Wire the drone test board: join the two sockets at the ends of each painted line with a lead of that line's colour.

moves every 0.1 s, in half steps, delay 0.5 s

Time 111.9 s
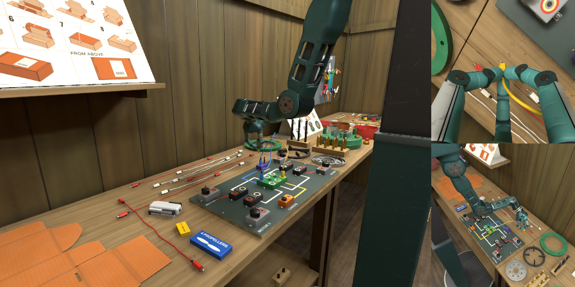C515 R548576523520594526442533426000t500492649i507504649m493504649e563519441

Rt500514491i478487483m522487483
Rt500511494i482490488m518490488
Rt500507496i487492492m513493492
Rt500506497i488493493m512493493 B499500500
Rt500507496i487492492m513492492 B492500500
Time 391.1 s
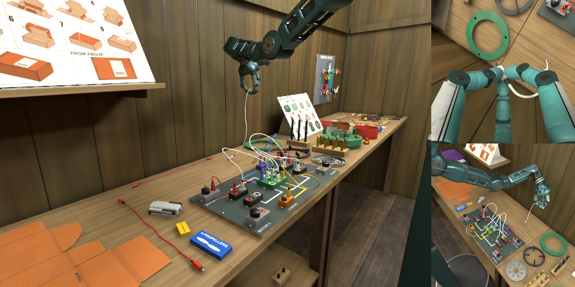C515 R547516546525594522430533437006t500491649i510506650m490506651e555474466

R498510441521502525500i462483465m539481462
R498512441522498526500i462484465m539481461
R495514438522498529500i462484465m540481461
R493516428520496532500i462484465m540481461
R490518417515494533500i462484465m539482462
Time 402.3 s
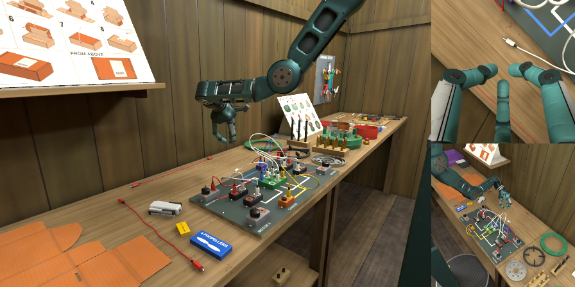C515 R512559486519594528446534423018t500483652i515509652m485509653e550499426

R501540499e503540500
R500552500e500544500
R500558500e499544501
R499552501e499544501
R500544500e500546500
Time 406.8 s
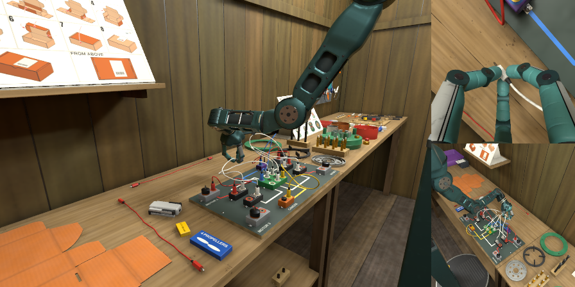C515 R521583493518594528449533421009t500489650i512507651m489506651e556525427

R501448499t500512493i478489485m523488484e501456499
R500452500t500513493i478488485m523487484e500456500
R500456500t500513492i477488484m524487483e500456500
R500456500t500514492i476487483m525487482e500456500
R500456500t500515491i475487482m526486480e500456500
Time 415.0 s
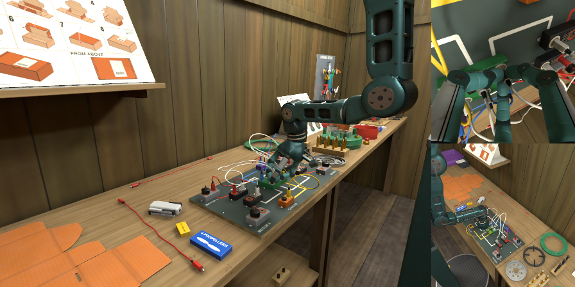C515 R548585445448586497415448493005t500492648i511506650m490506651e600512392

R501502499t500490504
R501498499t500489505
R501496499
R501492499t500489504
R503490497
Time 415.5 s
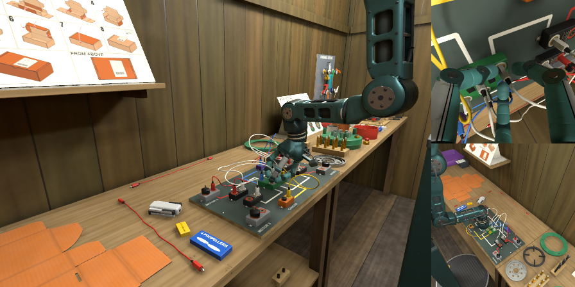C515 R548585445448585498415448493025t500483650i520511652m480511652e600512392

R501492499t500492502
Rt500496501
Rt500499500
Rt500501500
R500498500t500502499
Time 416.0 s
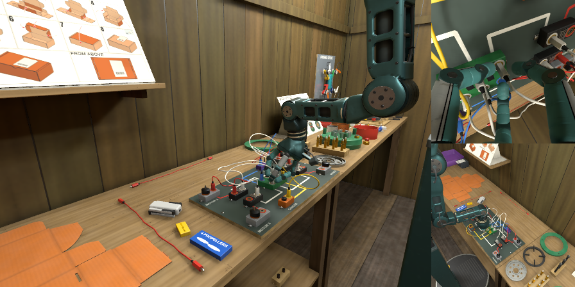C515 R548583445448585498415448493028t500478653i519511653m481511653e600512392

R500480500t500503499
R500460500t500503499i501500500m499500500
R500442500t500503499
R500432500t500500499i502501500m498501500
R498414509506500505500t500498499i503502500m497502500
R495400517513500512500
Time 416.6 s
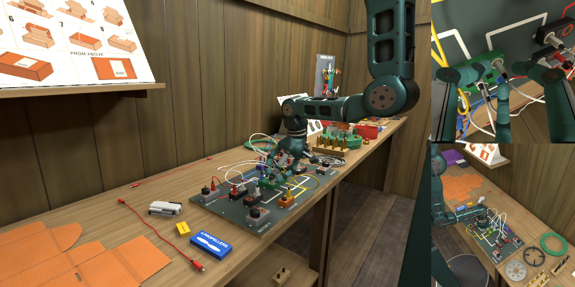C515 R549582445448585498415448493031t500473654i519511653m481511653e601512391

R494394521518500516500
R492394523518500519500
R484402529521500522500
R475412536522500523500
R469416539524500525500
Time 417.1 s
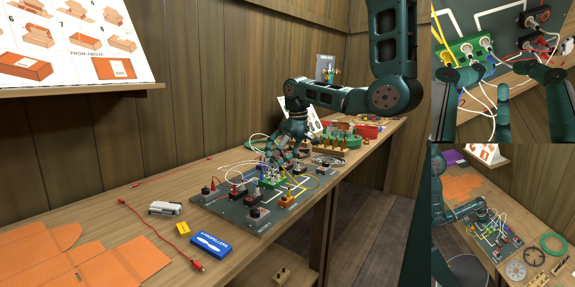C515 R548564446446584500416446492034t500474653i522512653m478512653e601512390

R470422538524500525500
R483450525516500515500
hold
R500498500
hold
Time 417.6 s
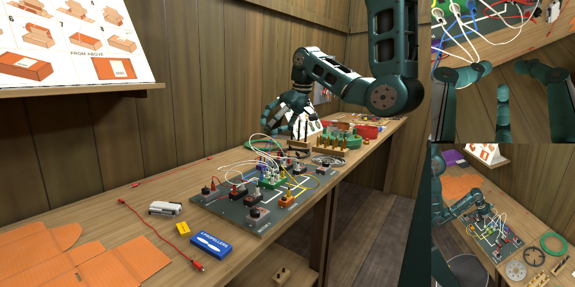C515 R544538453432572514426435481036t500474652i523513653m477513653e600512389

B501500500
B510500500
B525500500
B540500500
B546500500
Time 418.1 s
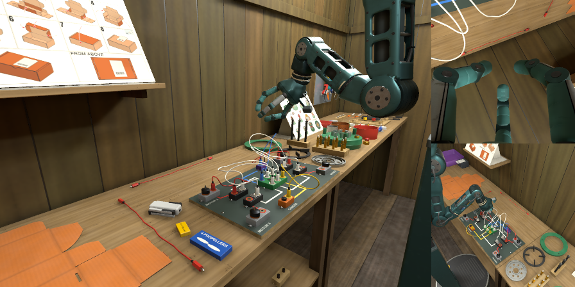C515 R541529458426565521432431475036t500474652i523513653m477513653e599512391

B542500500
B529500500
hold
hold
hold
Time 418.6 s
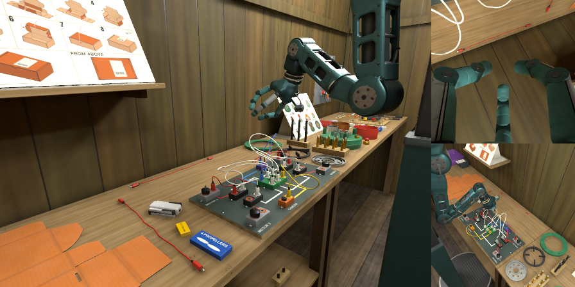C515 R534529465426564521433431475036t500474652i523513653m477513653e593512397

hold
hold
hold
hold
hold
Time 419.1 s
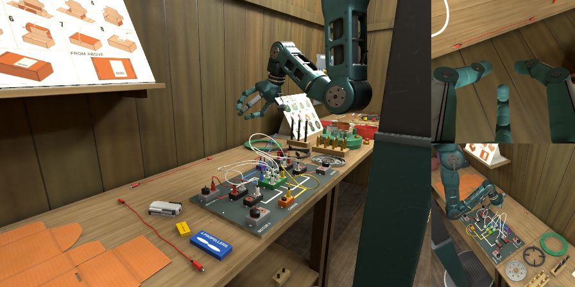C515 R526530473426565520432431475036t500474652i523513653m477513653e584512406

hold
R498486490507490498500t500504500i495497500m505497500
R487478488514478497500t500505500
R464474480517462494500t500505500i495497500m505497500
R444476470518450492500t500505500i495497499m505497499
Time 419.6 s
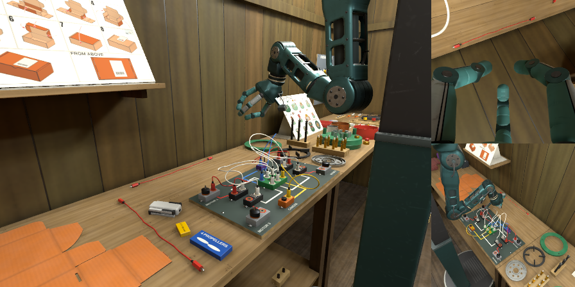C515 R526530473427565520432431475036t500474652i523513653m477513653e584512406

R433478457519446491500t500502499i496498498m504498498
R433480449521446489500t500509496i487492494m513493494
R435482443524446489500t500502499i498499499m502499499
R435484440528448490500t500507497i492496496m508496496
R437484436532448494500t500497502i506503503m495503503
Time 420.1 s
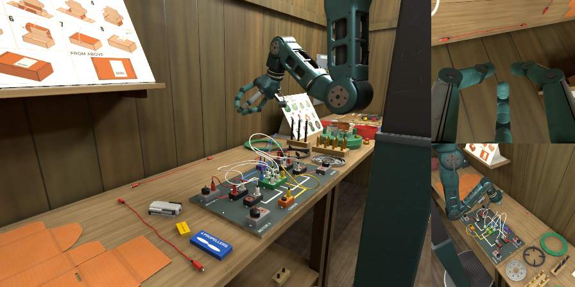C515 R522525469425565512437436456025t500479652i518510653m482510653e585512407

R439484433532450497500t500499500i499500500m501500500
R438484429532450497500t500504498i494496497m506496497
R432486426532450497500t500498502i504502502m496502502
R421488424532450494500
R413490423532450492500
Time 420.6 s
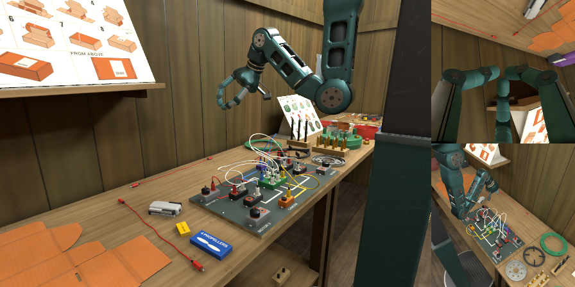C515 R505521455431572493461455419006t500487649i509505649m491505649e581513416

R406490419534452490500
R405492415536456487500
R405492415539458484500
R406492416540462480500
R408492420540466477500
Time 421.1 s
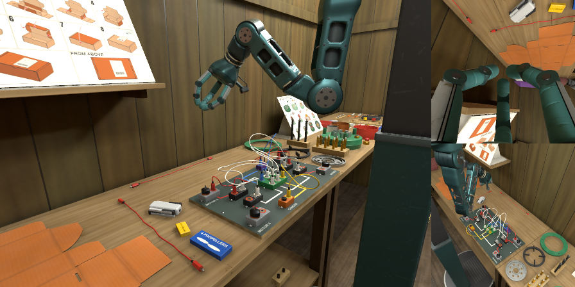C515 R487517436439578486501483401015t500483652i513508652m487508652e573513420

R412492427541468476500
R421496438544470473500
R430496449544474473500
R451498468536480479500
R470498486525486485500
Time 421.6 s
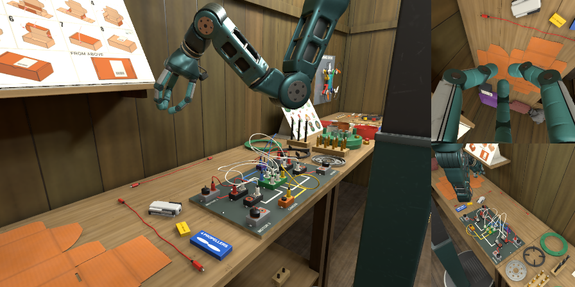C515 R463516415457590495538513408018t500483653i515508652m485508652e548508414

R486500498514492491500
R496500502
hold
hold
hold
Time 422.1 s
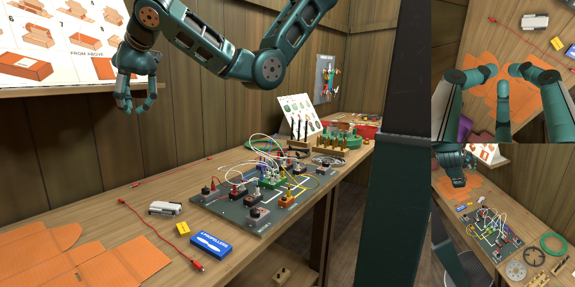C515 R446515402476595521562531428018t500483653i515508652m485508652e527495400

R500506500
R500514500e500514500
R501524501e500528500
R501534501e500538500
R500542500e500542500
